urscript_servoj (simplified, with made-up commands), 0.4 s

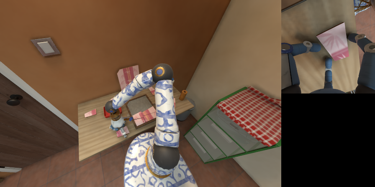R joints 24 49 69 129 -55 54 -54, 319 174 806, -14 -4 -99, -71 70 8, 60, tips 0 -26 131, 52 30 147, -24 15 133. Torso joints 475. Base. Camera 15 126 1498, 64 -22 -74, -32 -95 0
servoj([0.4214, 0.8569, 1.1988, 2.2573, -0.9523, 0.9449, -0.9403])
rq_move(147)
set_thumb([0.000, -0.026, 0.131])
set_index([0.052, 0.030, 0.147])
set_middle([-0.024, 0.015, 0.133])
set_torso([0.475])
set_base([0.000, 0.000, 0.0000])

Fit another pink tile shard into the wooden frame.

rq_move(167)
set_thumb([0.000, -0.027, 0.131])
set_index([0.037, 0.021, 0.147])
set_middle([-0.024, 0.015, 0.132])
